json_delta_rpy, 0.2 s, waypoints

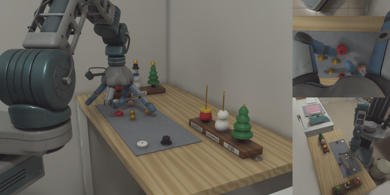R 545 -65 23, 0 0 -100, 100 10 0, 30, tips 0 -25 128, 124 0 138, 0 24 128, -124 0 138. Camera -289 -586 370, 85 43 -30, 44 -90 -2

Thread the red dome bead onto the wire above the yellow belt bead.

{"arm": {"position": {"x": 0.1, "y": 0.2, "z": -28.7}, "rotation": {"roll": 0.4, "pitch": 0.0, "yaw": -0.1}, "thumb": {"thumb_x": 0.0, "thumb_y": 0.0, "thumb_z": 0.1}, "index": {"index_x": -0.3, "index_y": 0.0, "index_z": -0.1}, "middle": {"middle_x": 0.0, "middle_y": -0.1, "middle_z": 0.1}, "ring": {"ring_x": -0.3, "ring_y": 0.0, "ring_z": -0.3}}}
